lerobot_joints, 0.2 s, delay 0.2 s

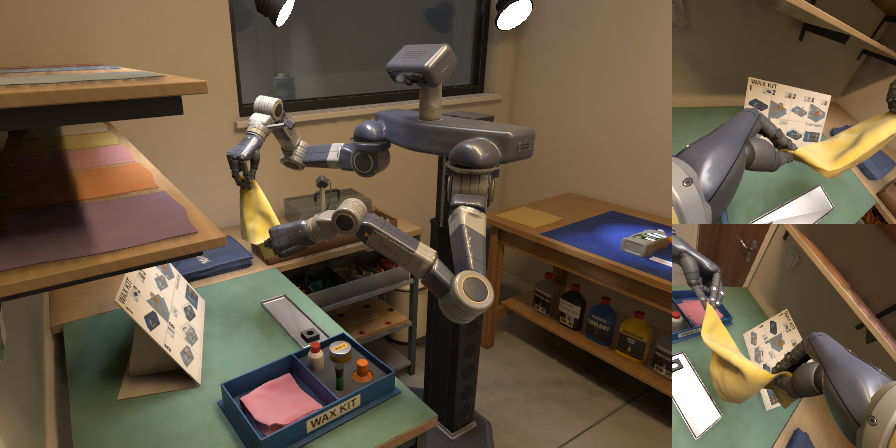R joints 62 90 -50 100 87 -88 12, 489 -245 1216, 9 4 -100, 90 43 10, 0, tips 14 39 125, 26 48 125, 4 50 126, -10 43 56, -22 42 51. L joints 39 58 -64 104 66 -56 60, 511 -17 1121, -9 -81 -58, -99 14 -4, 0, tips 13 -39 126, 25 -47 125, 7 -50 125, -10 -43 56, -22 -42 51. Torso joints 617. Base. Camera 955 988 1576, -49 -80 -35, -85 53 -3
{"right_j1.pos": 61.8, "right_j2.pos": 89.8, "right_j3.pos": -49.9, "right_j4.pos": 99.9, "right_j5.pos": 87.3, "right_j6.pos": -88.0, "right_j7.pos": 11.7, "right_grip.pos": 0, "right_thumb_x.pos": 14.1, "right_thumb_y.pos": 38.6, "right_thumb_z.pos": 124.7, "right_index_x.pos": 25.6, "right_index_y.pos": 48.5, "right_index_z.pos": 125.2, "right_middle_x.pos": 3.9, "right_middle_y.pos": 50.4, "right_middle_z.pos": 125.8, "right_ring_x.pos": -10.1, "right_ring_y.pos": 42.5, "right_ring_z.pos": 56.0, "right_little_x.pos": -21.9, "right_little_y.pos": 41.8, "right_little_z.pos": 51.0, "left_j1.pos": 39.0, "left_j2.pos": 58.0, "left_j3.pos": -64.0, "left_j4.pos": 104.0, "left_j5.pos": 65.9, "left_j6.pos": -55.8, "left_j7.pos": 59.9, "left_grip.pos": 0, "left_thumb_x.pos": 13.4, "left_thumb_y.pos": -38.6, "left_thumb_z.pos": 125.6, "left_index_x.pos": 25.2, "left_index_y.pos": -47.4, "left_index_z.pos": 124.7, "left_middle_x.pos": 7.3, "left_middle_y.pos": -50.5, "left_middle_z.pos": 125.4, "left_ring_x.pos": -9.9, "left_ring_y.pos": -42.5, "left_ring_z.pos": 55.7, "left_little_x.pos": -21.8, "left_little_y.pos": -42.0, "left_little_z.pos": 50.8, "t1.pos": 617.5, "forward.pos": 0.0, "left.pos": 0.0, "turn_left.pos": 0.0}

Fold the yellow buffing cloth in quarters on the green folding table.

{"right_j1.pos": 64.2, "right_j2.pos": 87.6, "right_j3.pos": -51.6, "right_j4.pos": 103.2, "right_j5.pos": 83.4, "right_j6.pos": -87.1, "right_j7.pos": 15.8, "right_grip.pos": 0, "right_thumb_x.pos": 18.1, "right_thumb_y.pos": 64.2, "right_thumb_z.pos": 114.4, "right_index_x.pos": 19.9, "right_index_y.pos": 36.4, "right_index_z.pos": 119.8, "right_middle_x.pos": 5.1, "right_middle_y.pos": 38.2, "right_middle_z.pos": 118.7, "right_ring_x.pos": -10.3, "right_ring_y.pos": 42.7, "right_ring_z.pos": 55.7, "right_little_x.pos": -21.2, "right_little_y.pos": 41.0, "right_little_z.pos": 51.2, "left_j1.pos": 33.6, "left_j2.pos": 69.5, "left_j3.pos": -62.3, "left_j4.pos": 99.2, "left_j5.pos": 68.8, "left_j6.pos": -62.9, "left_j7.pos": 55.2, "left_grip.pos": 0, "left_thumb_x.pos": 17.1, "left_thumb_y.pos": -65.4, "left_thumb_z.pos": 114.9, "left_index_x.pos": 20.3, "left_index_y.pos": -38.0, "left_index_z.pos": 120.7, "left_middle_x.pos": 5.3, "left_middle_y.pos": -40.1, "left_middle_z.pos": 119.9, "left_ring_x.pos": -10.0, "left_ring_y.pos": -42.8, "left_ring_z.pos": 55.4, "left_little_x.pos": -21.2, "left_little_y.pos": -41.4, "left_little_z.pos": 51.2, "t1.pos": 617.4, "forward.pos": 0.0, "left.pos": 0.1, "turn_left.pos": 0.0}
